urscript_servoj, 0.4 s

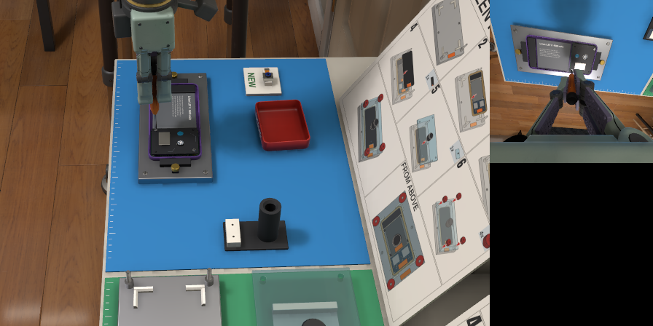R joints -55 108 85 106 -108 -90 29, 701 0 104, 1 0 -100, 99 17 1, 9. Torso joints 568. Camera 1552 73 851, -69 5 -72, 2 100 5
servoj([-0.9653, 1.8815, 1.4764, 1.8501, -1.8885, -1.5706, 0.4977])
rq_move(236)
set_torso([0.568])

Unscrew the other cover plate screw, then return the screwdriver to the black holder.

servoj([-0.9586, 1.8863, 1.4823, 1.8424, -1.8936, -1.5701, -0.4004])
rq_move(254)
